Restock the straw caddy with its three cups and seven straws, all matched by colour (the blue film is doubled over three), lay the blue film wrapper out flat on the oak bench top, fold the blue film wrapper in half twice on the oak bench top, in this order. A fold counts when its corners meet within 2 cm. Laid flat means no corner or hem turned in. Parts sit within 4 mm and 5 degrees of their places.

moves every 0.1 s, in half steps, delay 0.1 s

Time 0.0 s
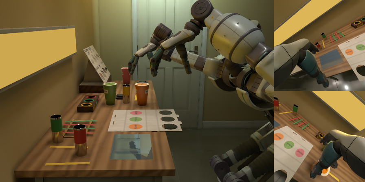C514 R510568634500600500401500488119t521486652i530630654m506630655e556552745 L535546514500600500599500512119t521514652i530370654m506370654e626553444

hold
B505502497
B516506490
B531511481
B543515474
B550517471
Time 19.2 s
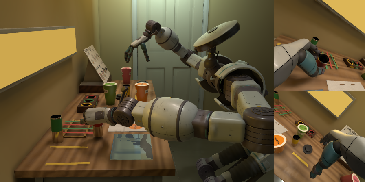C514 R501561709500600500401500483119t521486652i530630654m506630655e604568773 L456600525489554584599499514038t522472653i534413654m508415654e591576432

L499498513483500497500
L499498513483500497500
L497500512485500498500
L497504508
L499506502
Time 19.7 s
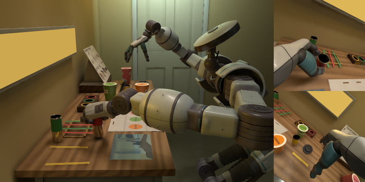C514 R501561709500600500401500483119t521486652i530630654m506630655e604568773 L456601528491565575599498514038t522472653i534412654m508415654e587574433

L501508498
L501508498
L502510501
L500510500
L500510500
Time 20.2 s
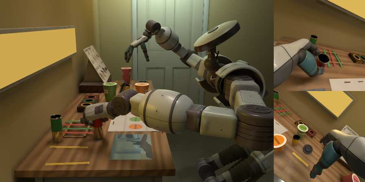C514 R501561709500600500401500483119t521486652i530630654m506630655e604568773 L456603528491565575599498514038t522472653i534412654m508415654e587575433

L500508500
L500508500
L500500500
L500498500
hold
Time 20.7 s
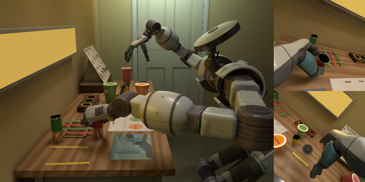C514 R501561709500600500401500483119t521486652i530630654m506630655e604568773 L456604528491565575599499514038t522472653i534413654m509415654e587575433

hold
Lt502478495i498514497
hold
Lt501489498i499507499m500503499
Lt501500500i501500500m500501500
Lt500501500i500499500m500499500
hold
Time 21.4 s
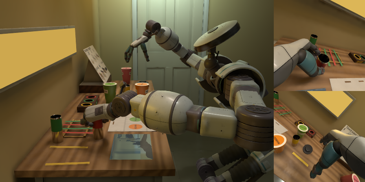C514 R501561709500600500401500483119t521486652i530630654m506630655e604568773 L456604528491565575599498514041t522474653i534411655m509415654e587575433

Lt500501500i499499500m500498500
hold
Lt500504500i500495500m500495500
Lt500508500i500492500m500490501
Lt500510500i500489500m500488501
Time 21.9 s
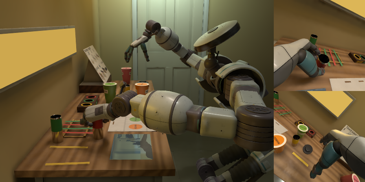C514 R501561709500600500401500483119t521486652i530630654m506630655e604568773 L456604528491565575599498514050t522478653i534406655m509409654e587575433

Li500493500m500490500
hold
hold
hold
hold
L499500502496500500500
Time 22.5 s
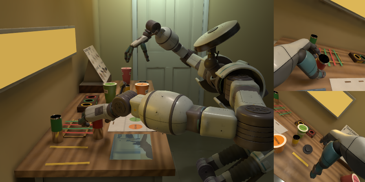C514 R501561709500600500401500483119t521486652i530630654m506630655e604568773 L456604528491565575599498514066t522485653i534399655m509399654e587575433

L501498503487500499500
L500496507478500498500
L499496509470500495500
L499496509464500494500
L499494509461502494500
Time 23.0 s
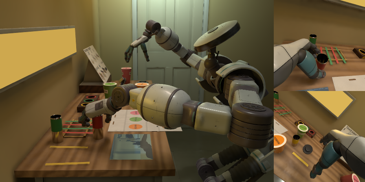C514 R501561709500600500401500483119t521486652i530630654m506630655e604568773 L456604529493580559599499514066t522485653i534399655m509399654e581573435

L499494509461502494500
L500496512461500494500
L499496513461500494500e448472522
L500498512461500494500e446470525
L498496511461500494500e449470525
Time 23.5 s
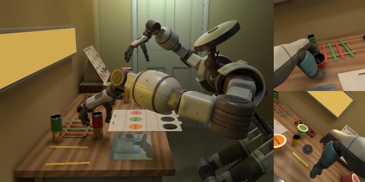C514 R501561709500600500401500483119t521486652i530630654m506630655e604568773 L456604530497596527599499514066t522485653i534399655m509399654e569567440

L500500512461502494500
L500498512465502495500
L499500509473500497500
L499500506482500498500
hold
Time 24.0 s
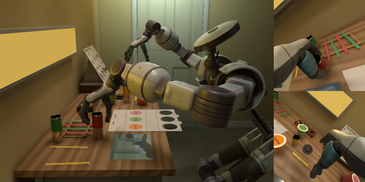C514 R501561709500600500401500483119t521486652i530630654m506630655e604568773 L456604531499600500599500514066t522485653i534399655m509399654e558562446

hold
L501500498
hold
Lt500495500i500503500m500503500
Lt500493500i500505500m500505500
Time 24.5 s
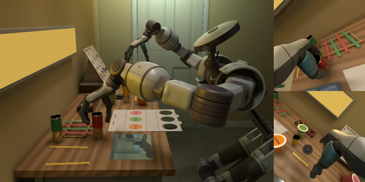C514 R501561709500600500401500483119t521486652i530630654m506630655e604568773 L456604531500600500599500514065t522485653i534400655m509399654e558561447

hold
Lt500496500i500505500m500504500
Lt499496500i500506500m500504500
Li500506500m500504501
Lt500496500i500506500m500504501
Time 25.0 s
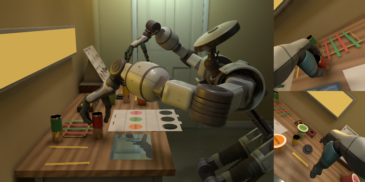C514 R501561709500600500401500483119t521486652i530630654m506630655e604568773 L456604531500600500599500514049t521477653i534409655m509407654e558561447

Lt500496500i500506500m500505500
Lt500496500i500506500m501506500
Lt500496500i500503500m501506500
Lt500501500i500500499m500505500
Lt500498499i500503499m500501499
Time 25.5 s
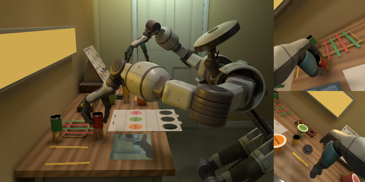C514 R501561709500600500401500483119t521486652i530630654m506630655e604568773 L456604531500600500599500514041t521475654i534413655m509414655e558561447

Lt501491499i499506499m500503499
Lt501484497i499509499m500505498
Lt501483497m499507498
Li499510498m499508498
Lt501484497
hold
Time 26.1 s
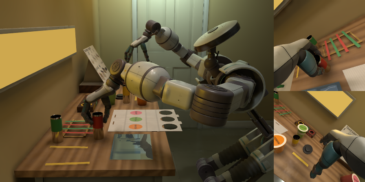C514 R501561709500600500401500483119t521486652i530630654m506630655e604568773 L456604531500600500599500514038t521473653i534415655m508414655e558562447

Lt502483497
L499492502
L500476504t502482496m500508497
L494458525i498510497
L487446558t502481496e454466535
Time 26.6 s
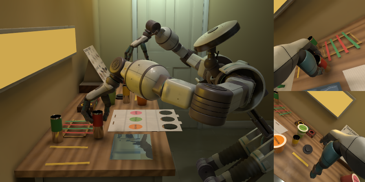C514 R501561709500600500401500483119t521486652i530630654m506630655e604568773 L456599533500600500599500514037t521473653i534415655m508415655e556560448

L480452589500498500500e430462555
L475470612e419462569
L471490621498498499500
L470492623497496501500
L472490624499496502500e415478593
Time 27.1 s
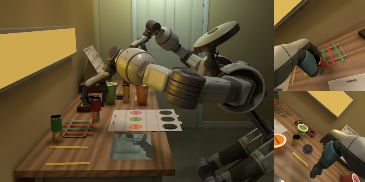C514 R501561709500600500401500483119t521486652i530630654m506630655e603568773 L449592562501600499599500516037t521473653i534415655m508415654e534551467

L473492625e425476593
L472492624502498501500e431476598
L473494622e435482603
L473494622499496502500e440486607
L470490623e447482611
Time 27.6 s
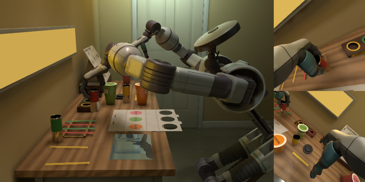C514 R501561709500600500401500483119t521486652i530630654m506630655e603568773 L442590595501600499598500519037t521473653i534415655m508415654e516546495

L473492622501498503500e453486612
L473490622502498501500e459486618
L473492622502496501500e465490620
L472492624e472490624
L472494624501498503500e479494624
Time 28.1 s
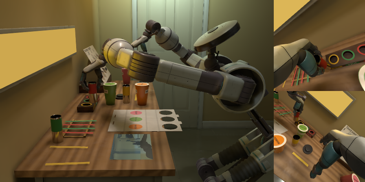C514 R501561709500600500401500483119t521486652i530630654m506630655e603568773 L435588629501600500598499522037t521473653i534415655m508415654e506542528

L473492622e484496631
L473490622501498503500e493498632
L471492621501496503500e499506637
L471496618e507510636
L475506612501498503500e514512632
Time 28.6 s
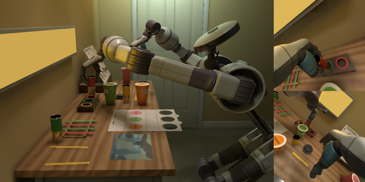C514 R501561709500600500401500483119t521486652i530630654m506630655e603568773 L428586662501600499597499524037t521473653i534415655m508415654e505543565

L481516587e514516606
L486526548500498504500e509518557
L492522516
L496514500t501481496i499510498
hold
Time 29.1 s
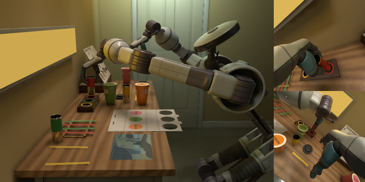C514 R501561709500600500401500483119t521486652i530630654m506630655e603568773 L425591675500600499597500526037t521473653i534415655m508415654e507546581

hold
hold
L499502502
L498506503499500497500
L497508505
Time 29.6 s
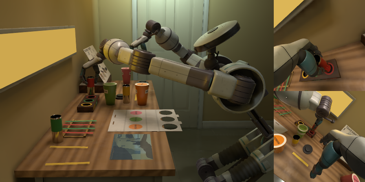C514 R501561709500600500401500483119t521486652i530630654m506630655e604568773 L425592675501600499597500525037t521473653i534415655m509415654e507547581

L497508505
L499508502
L500510500
L500510500
L500512500
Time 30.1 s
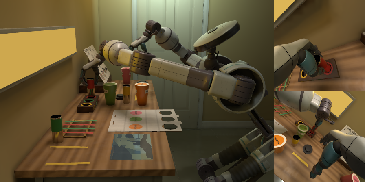C514 R501561709500600500401500483119t521486652i530630654m506630655e603568773 L424595676501600499597499525037t521473653i534415655m509415654e507549582

L500512500
L500512500
L500510500
L501510498
L501510498
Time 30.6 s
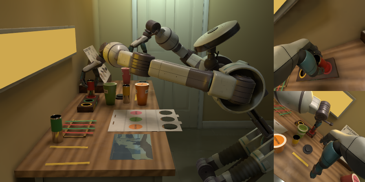C514 R501561709500600500401500483119t521486652i530630654m506630655e603568773 L424598676501600499597499525037t521473653i534415655m509415654e506550582

L498512499
L500512500
L500510500
L500510500
L500510500
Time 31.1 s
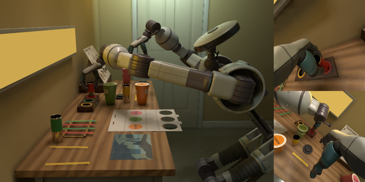C514 R501561709500600500401500483119t521486652i530630654m506630655e603568773 L424601675501600499597499525037t521473653i534415655m509415654e506552581

L500510500
L500500500
hold
hold
hold
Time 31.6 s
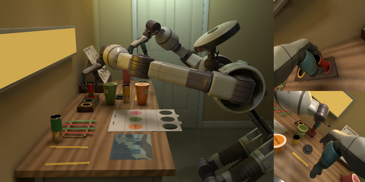C514 R501561709500600500401500483119t521486652i530630654m506630655e603568773 L424601675501600499597499525037t520473653i534415655m509414654e506552581

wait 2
Lt501488498i499507499m500505499
Lt500497500i500502500m500501500
Lt500501500i500499500m500499500
hold
Lt500501500i500499500m500499500
Li500499500m500499500
Lt500503500i500496500m500496500
Lt501507499i499491499m500492499
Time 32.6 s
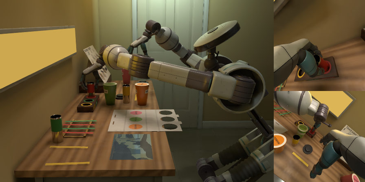C514 R501561709500600500401500483119t521486652i530630654m506630655e603568773 L424601675501600499597499525042t520475654i534413655m509412655e506552581

Lt501508500i499490500m500490500
Lt501504500m500494500
Li500497500
hold
L500494500
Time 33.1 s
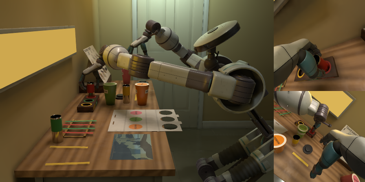C514 R501561709500600500401500483119t521486652i530630654m506630655e603568773 L424601675501600499597499525058t521482653i534403655m509403655e506552581

L500480500
L500460496t500502500i500498500m500498500
L499432478498496499500t500504500i500496500m500496500
L496422450500492500500e502454471
L494444416500488500500e494464430
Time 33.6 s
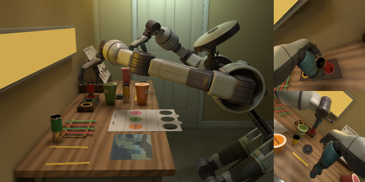C514 R501561710500600500401500483119t521486652i530630654m506630655e603568773 L424588671501600499596500528064t521485653i534400655m509400655e507546578

L491472386500486500500e486476406
L490490373501482498500e487490393
L490496373501482498500e490496395
L490496376498482499500e498492402
L492496374498482499500e501496404
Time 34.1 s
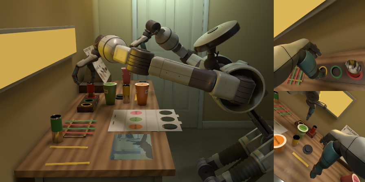C514 R501561709500600500401500483119t521486652i530630654m506630655e603568773 L421584638500600499590500543066t521485653i534399655m509399655e504542551

L492494374498482499500e506494407
L492496374499482497500e509498411
L492496374499482497500e513498411
L490494376500482500500e515498415
L492496374500482500500e516504418
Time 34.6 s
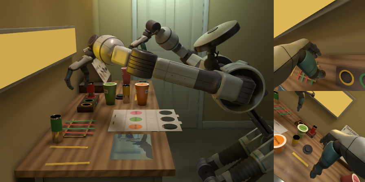C514 R501561709500600500401500483119t521486652i530630654m506630655e603568773 L418582604500600500582500557066t521485653i534399655m509399655e506541526

L492494377498482499500e520502423
L490492376498482499500e521500428
L490496376500482500500e523502429
L492494374500482500500e525504431
L493494375498482499500e525504438
